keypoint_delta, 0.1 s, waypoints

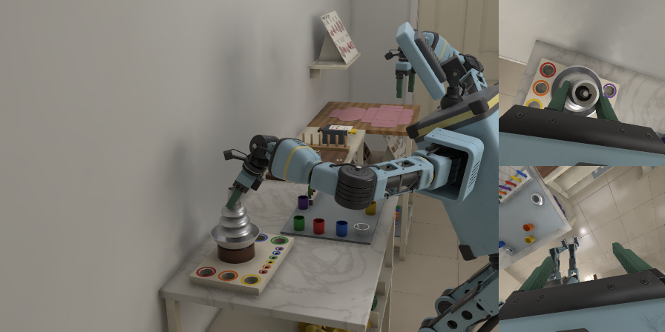R 591 480 2138, 0 100 -1, 58 1 81, 110. L -76 668 1555, -50 86 14, 26 0 97, 45. Base. Camera 1676, -1 34 94, 100 4 0

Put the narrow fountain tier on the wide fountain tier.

R499500499501501501501499501 L501500500501501511494499488 B500500500
